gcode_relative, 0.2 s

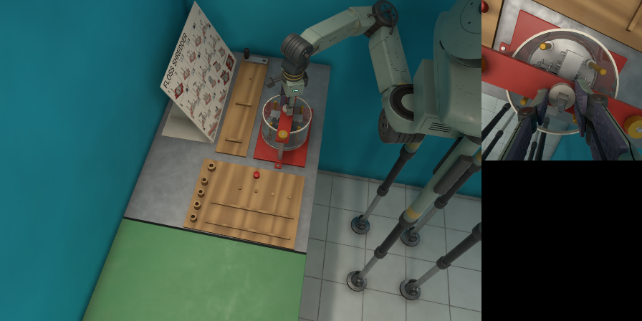R 570 -64 955, 0 0 -100, 39 -92 0, 32. Base. Camera 534 832 2009, 11 -52 -84, -98 -21 0

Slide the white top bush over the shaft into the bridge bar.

G91 G1 X0.0 Y0.0 Z0.0 A0.0 B0.5 C0.0 S42.4
